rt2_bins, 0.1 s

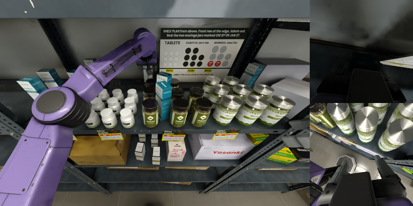R 306 -395 1299, 43 31 -85, 58 -82 0, 82. L 724 38 1321, 66 -1 -75, -1 -100 1, 74. Base. Head 0 40. Camera 136 -1 1551, 77 0 -64, 0 -100 0

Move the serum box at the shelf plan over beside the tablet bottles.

0 128 128 128 128 128 128 32 128 128 128 128 128 128 53 128 128 128 128 128
